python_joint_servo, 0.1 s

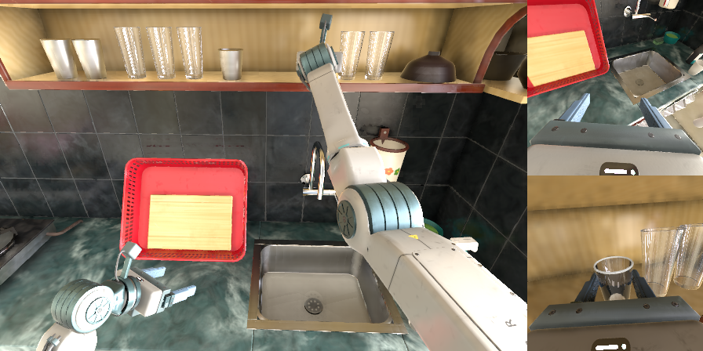R joints 85 -12 37 146 42 28, 990 -131 871, 98 -18 -7, -18 -98 0, 57. L joints 7 18 125 37 -76 167, 573 227 434, 71 -40 -57, -50 -87 0, 92. Torso joints 940. Head 2 29. Camera 147 4 960, 87 3 -49, 3 -100 0
right.servo_j([1.491, -0.205, 0.649, 2.542, 0.726, 0.481])
right.gripper.move(0.057)
left.servo_j([0.125, 0.322, 2.180, 0.654, -1.329, 2.915])
left.gripper.move(0.092)
torso.move(0.940)
head.move(0.032, 0.505)

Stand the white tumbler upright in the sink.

right.servo_j([1.488, -0.205, 0.653, 2.541, 0.728, 0.481])
right.gripper.move(0.068)
